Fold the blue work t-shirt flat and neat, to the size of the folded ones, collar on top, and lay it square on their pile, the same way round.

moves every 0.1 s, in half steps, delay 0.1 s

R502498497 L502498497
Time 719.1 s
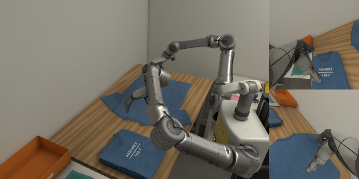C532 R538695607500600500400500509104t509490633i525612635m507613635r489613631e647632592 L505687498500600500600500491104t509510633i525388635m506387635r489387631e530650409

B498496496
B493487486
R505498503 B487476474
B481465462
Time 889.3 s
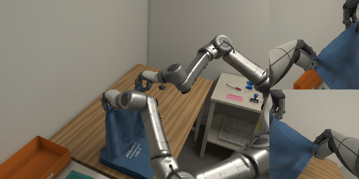C532 R505658500467592523425460552004t518544633i524564636m506564636r489558632e611613533 L471658463474591531558540429007t517459633i524436635m506436636r489439632e534662358

R449500549506488510500t501518492e490532517 L464500535507488508500t502479491
R447500550505486512500t501518492e488534516 L464502535509486509500t502479491
R445502549505486512500t501518492e487540515 L464500535509486509500t502479491
R446502548505486512500t501518493e484542512 L464502535507486508500t502479491
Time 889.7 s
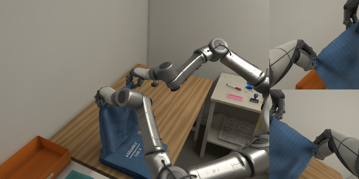C532 R493659511459588523423453543004t518544632i524564636m506564636r489558632e610619537 L462658471467588534562547437006t517459633i524436635m506436636r489439632e530667367

R447502546503486511500t501518493e482542508 L465502533507488508500t502479491
R450502541503488511500t501518492 L467502530507488508500t502479491
R456504537503490511500t502518492 L469504526507490508500t502479492
R461504533504492509500t501518492 L471504523505492507500t502479492
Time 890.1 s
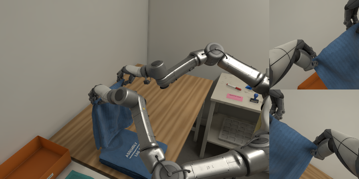C532 R480660521452585522422447534004t518544632i524564636m506564636r489558632e607627539 L453659478459585534565553446006t517459633i524436635m506436636r489439632e527671377

R466502527502494508500t501518492 L475504520503494506500t502479491
R472506521501496507500t501518492 L479506518504496505500t502479491
R477508517t501518492 L481508514504496505500t502479491
R478512515500498504500t501518493e480530482 L483512514t502479491
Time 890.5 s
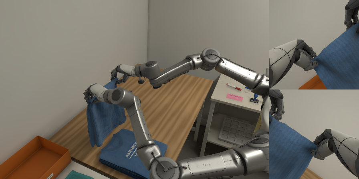C532 R471661527447582521424443529003t518545632i524564636m506564636r489558632e604634539 L447661483454582535565558450006t517459633i524436635m506436636r489439632e526674384

R481516514502498505500t501518493e480530482 L484516512503498504500t502479491
R483518514502498505500t501518492 L486520513503498504500t502479491
R484522512t501518492 L487522511t502479491
R486522513501498503500t501518492 L488520509501498503500t502479491
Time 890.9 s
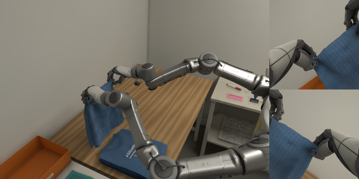C532 R466665530444580521425440528004t518545632i524564636m506564636r489558632e601639536 L442665486452580536565560452006t517459633i524436635m506436636r489439632e526678387

R490522510t501518492 L491520509t502479491
R492522509501500503500t501518493 L492522507501498503500t502479491
R494522506t501518493 L494522506t502479491e500512512
R495524504501500503500t501518492 L495522504t502479491
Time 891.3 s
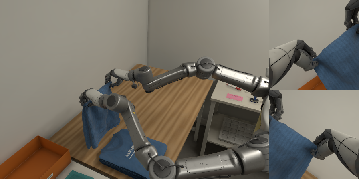C532 R462670532443580521425440527004t518545632i524564636m506564636r489558632e598645535 L439670487451579536564561453006t517459633i524436635m506436636r489439632e526681390

R498520503t501518492 L496520503502500501500t502479491
R499518502t501518492 L497520505t502479491
R501518503t501518492 L496516503t502479491
R502516501499498502500t501518493 L497512501t502479491
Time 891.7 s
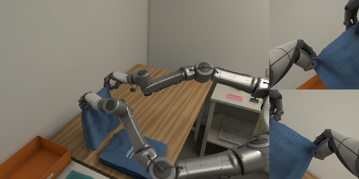C532 R460676533443579521426439527003t518545632i524565636m506564636r489558632e597650533 L437676488451579536564561454006t517459633i524436635m506436636r489439632e526684391

R503506502t501518493 L502506501t502479491
R506500501t501518492 Lt502479491
Rt502518492 Lt502479491
Rt501518492 Lt502479491
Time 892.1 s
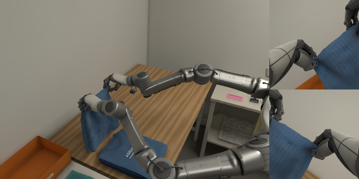C532 R460678533442579520426438527004t518545633i524565636m506564636r489558632e596653533 L436678489450579536564561454006t517459633i524436635m506436636r489439632e527685391

Rt501518492 Lt502479491
Rt501518492 Lt502479491
R506498501t501518493 Lt502479491
R508498502t501518493 Lt502479491
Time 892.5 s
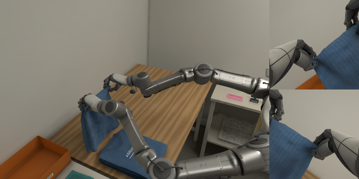C532 R460678533442579520426438527003t518545632i524565636m506564636r489558632e597653533 L436678488450579536564561454006t517459633i524436635m506436636r489439632e527685391

Rt501518492 Lt502479491
Rt502518492 Lt502479491
Rt501518492r500499500 Lt502479491
Rt501518492 Lt502479491
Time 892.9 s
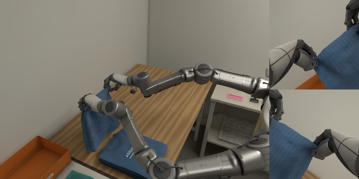C532 R460678533442579520426438527003t518545632i524565636m506564636r489558632e597653534 L436678489450579536564561454006t517459633i524436635m506436636r489439632e527685391

Rt501518492 Lt502479491
Rt501518492 Lt502479491
Rt501518493 Lt502479491
Rt501518493 Lt502479491
Rt501518492 Lt502479491
Rt502518492 Lt502479491
Rt502518492 Lt502479491
R507498499t501518492 L504498500t502479491
R507502499t501518492 L504502500t502479491
R507508499t501518492 L505506498t502479491
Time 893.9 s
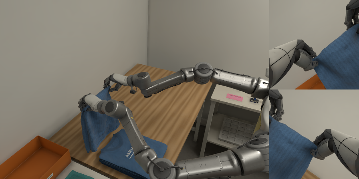C532 R460678533442579520426438527003t518545632i524565636m506564636r489557632e597653534 L436678488450579536564561454006t517459633i524436635m506436636r489439632e527685391

R507510499t501518493 L505508498t502479491
R507508499t501518493 L505510498t502479491
R508508498t501518492 L507508499499498502500t502479491
R508508498t502518492e495508493 L508508498t502479491
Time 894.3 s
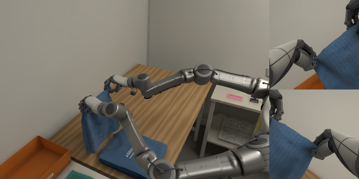C532 R460681533442579520426438527004t518545633i524565636m506564636r489557632e597654535 L437681488450579536564561454006t517459633i524436635m506436636r489439632e527687391

R510508499502502501500t501518492 L508510498t502479491
R511508497t501518492 L509508496t502479491
R512510495t501518492 L509506496t502479491
R514506496t501518493 L510506494t502479491
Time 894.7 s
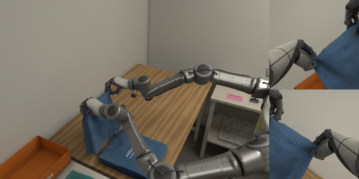C532 R461683532442578522426438527003t518545632i524565636m506564636r489557632e597654535 L438683487450579536564562454006t517459633i524436635m506436636r489439632e528689390

R516506495t501518493 L515506494t502479491
R519506495t501518492 L517504494t502479491
R520504493499500497500t502518492 L520502493t502479491
R523504492t501518492 L521504491501500498500t502479491
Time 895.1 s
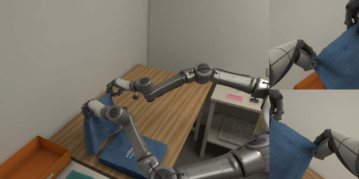C532 R464685531442579522426438527003t518545632i524565636m506564636r489557632e598654538 L440685486450579535564562454006t517459633i524436635m506436636r489439632e528691387

R525504489t501518492 L525504489t502479491
R529504489t501518492 L526504487t502479491
R530504487t501518492e508492511 L528504486t502479491
R530506487t501518493 L530506487498500499500t502479491
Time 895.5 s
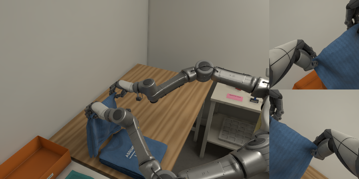C532 R469687528443579521426439527003t518545632i524565636m506564636r489557632e600653542 L445687484450579536564561454006t517459633i524436635m506436636r489439632e529693383

R530506487499498497500t501518493 L530506487t502479491
R530508487t501518492 L528506486t502479491
R530510487t502518492 L528508486t502479491e506504481
R529512484498500499500t502518492 L530512487499500497500t502479491
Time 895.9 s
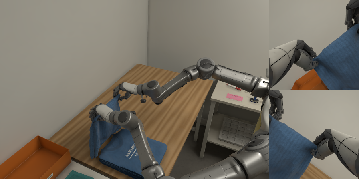C532 R475689525443580521425440527003t518545632i524565636m506564636r489557632e603651546 L451689480451579535565561454006t517459633i524436635m506436636r489439632e531695378

R531512485t501518492 L531514485t502479491
R533516486499500497500t501518492 L531516485498500499500t502479491
R534518485t501518492 L533516486498500499500t502479491
R534518485499500497500t501518492e503502506 L534518485497500496500t502479491
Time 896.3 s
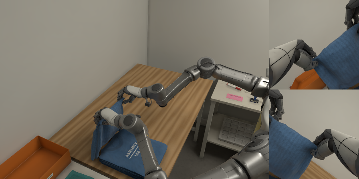C532 R481693522444581520424441527004t518545632i524565636m506564636r489557632e605651549 L457693477451580535565560453006t517459633i524436635m506436636r489439632e533697372

R534518485499500497500t501518492e503498504 L534518485t502479491
R534520485499500497500t501518492 L534520485499500497500t502479491
R534522485499500497500t501518492 L534522485497500496500t502479491
R534522485497500496500t501518492 L534522485t502479491
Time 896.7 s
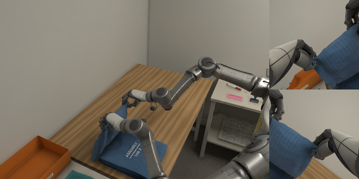C532 R488698518446582520423442528004t518545632i524564636m506564636r489557632e606651551 L464698474453582534566558453006t517459633i524436635m506436636r489439632e536699367

R534522485498500495500t501518492 L534524485497500496500t502479491
R534524485t502518492 L532522484t502479491
R535524483499500497500t502518492e501506503 L532522484497500496500t502479491
R534522485497500496500t502518492 L534524485t502479491
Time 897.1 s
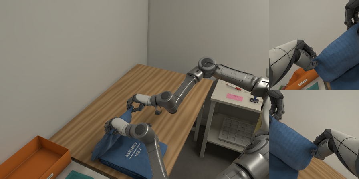C532 R494703515448583519422444528004t518544632i524564636m506564636r489557632e608653553 L470703470455583533568556452006t517459633i524436635m506436636r489439632e539702362

R531522485498500495500t502518492 L534522485497500496500t502479491
R531526485498500495500t502518492 L533524486497500496500t502479492
R532526484498500495500t502519492 L531524485496500495500t502479492
R532526484498498495500t502519492 L531524485496500495500t502479491e509502484
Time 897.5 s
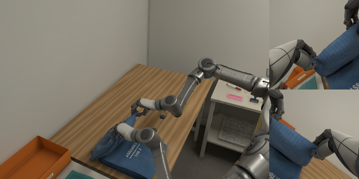C532 R501709511451585518420447529004t518544632i524564636m506564636r489557632e608654555 L477709467457585531569553451007t517459633i524436635m506436636r489439632e542704357

R533526486498500495500t502519492 L531526485496500495500t502479491e510500483
R532524488498500495500t502519492 L530526487497498496500t502479491
R528524486497500494500t502519492e498508499 L530526487496498495500t502479491r500503499
R528526486497500494500t502519492e498508499 L530524487496500495500t502479491
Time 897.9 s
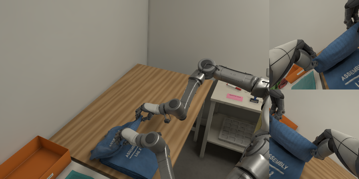C532 R507715508454587517418451530004t518544632i524564636m506564636r489557632e609657556 L483715463460587529571550450006t517459633i524436635m506436636r489439632e545705353

R528524486498500495500t502519492e498510499 L528524486497500494500t502479491
R527522488498500495500t502519492e498512499 L527522488497500494500t502479491
R526522490498500495500t502519492e498510499 L526522490496500495500t502479491
R525522489497500494500t502519492 L524520490496500495500t502478491
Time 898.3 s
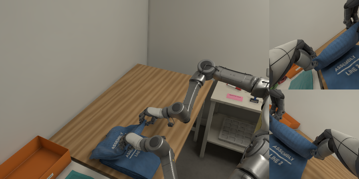C532 R513721505458589516416455530004t518544633i524564636m506564636r489557632e609659556 L489721460463589526573545448006t517459633i524437635m506437636r488440632e547706350

R525520489497500494500t502519492 L524520490497500494500t502478491
R524516490498500495500t502519492 L522518489496500495500t502478491
R521516491498500495500t502519492 L522516489496500495500t502478491
R521516491498500495500t502519492 L521514491496500495500t502478491
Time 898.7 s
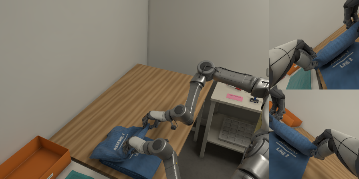C532 R518726502462591514414459531004t518544633i524564636m506564636r489557632e609661556 L494726458466591524574541447007t517459633i524437635m506437635r488440632e549707347

R520514493498500495500t502519492 L520514493497500496500t502478491
R518514492498500495500t502519492 L517512494497500496500t502478491
R517512494498500495500t502519492e497500496 L517512494497500494500t502478491
R516512493497500496500t502519492e497502496 L517512494t502478491
